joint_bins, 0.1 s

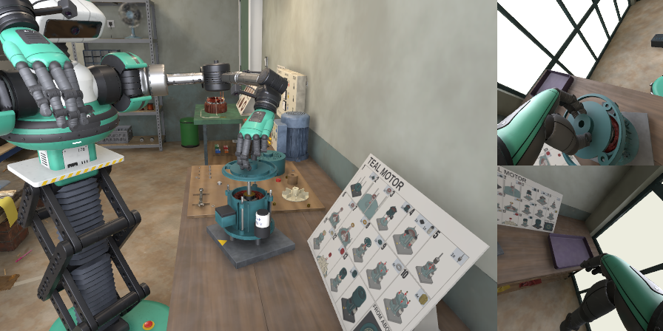R joints 109 60 -69 113 -99 95 -129, 462 -212 424, 0 0 -100, 100 0 0, 96, tips 15 -12 123, 21 106 124, 4 106 125, -13 107 122, -28 104 102. L joints 98 49 -91 76 123 -71 -57, 552 193 241, -1 0 -100, -19 98 0, 31, tips 15 -23 124, 24 -68 126, 6 -70 125, -10 -42 56, -22 -41 51. Torso joints 305. Base. Camera 1041 -469 539, -56 75 -35, 80 60 0

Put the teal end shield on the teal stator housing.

128 128 128 128 128 128 128 255 128 128 128 128 128 128 128 128 128 128 128 128 128 128 128 125 128 128 128 127 130 127 44 128 128 128 128 128 128 128 128 128 128 128 128 128 128 128 128 128 128 128
